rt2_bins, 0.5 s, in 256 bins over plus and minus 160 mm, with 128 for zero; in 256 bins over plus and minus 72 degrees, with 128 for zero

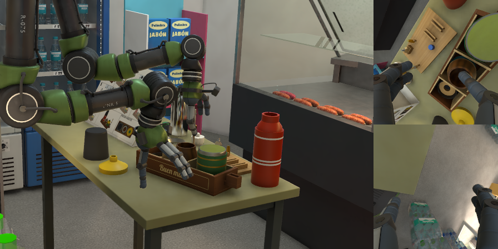R 396 -149 116, 32 -27 -91, 71 -57 41, 126, tips 0 -75 146, 12 74 147, -12 74 147. L 534 175 180, 27 33 -91, -40 -82 -41, 83, tips 0 51 145, 12 -50 147, -12 -50 147. Base. Camera 250 -1534 666, 14 95 -28, 99 -13 5

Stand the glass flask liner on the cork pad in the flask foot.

0 128 128 128 128 128 128 0 128 128 128 128 128 128 128 128 128 127 181 116 138 123 93 85 128 128 128 128 128 128 128 128 128 128 128 128
